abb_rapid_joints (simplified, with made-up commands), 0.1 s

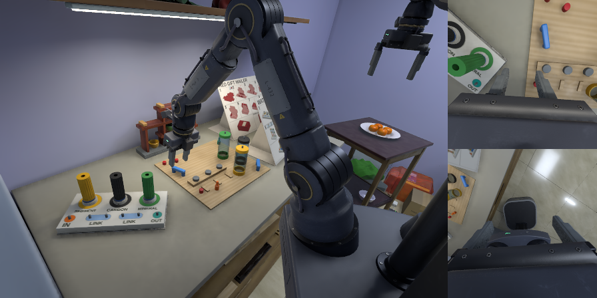R joints -40 26 -10 62 -13 103 29, 441 -64 486, 0 0 -100, 0 -100 0, 110. L joints 41 20 -19 103 -6 31 -1, 291 586 144, 11 15 -98, 80 -59 -1, 48. Torso joints 573. Base. Camera -374 374 603, 86 7 -50, 13 -99 8
T_ROB_R: MoveAbsJ [-40.2,26.3,-9.7,61.8,-13.1,102.6,29.4], v10, fine, tool0;
T_ROB_R: g_MoveTo 110.0;
T_ROB_L: MoveAbsJ [41.5,19.6,-19.0,102.6,-6.2,30.8,-0.9], v10, fine, tool0;
T_ROB_L: g_MoveTo 48.2;
Set_torso [572.7];
Set_base [0.0,0.0,0.0];

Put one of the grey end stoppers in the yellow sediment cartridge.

T_ROB_R: MoveAbsJ [-40.2,26.2,-9.7,61.9,-13.1,102.6,29.4], v10, fine, tool0;
T_ROB_L: MoveAbsJ [29.4,25.6,-25.0,105.3,-9.8,23.6,17.4], v500, fine, tool0;
